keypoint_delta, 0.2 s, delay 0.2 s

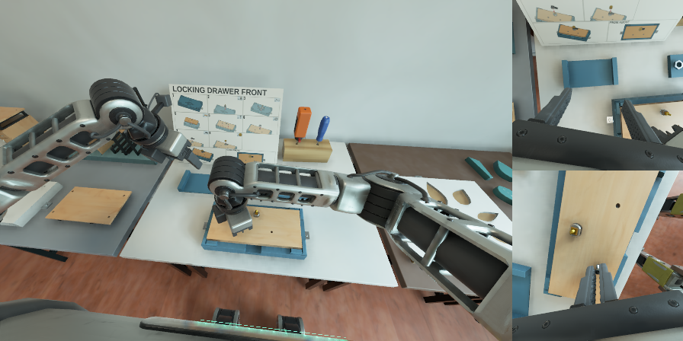R -51 449 192, 0 100 0, 41 0 -91, 8. L -198 337 328, 13 94 32, 93 0 -37, 80. Base. Camera 533, 0 76 65, 100 0 0

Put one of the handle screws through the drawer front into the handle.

R500511500503499493497499507 B500500500
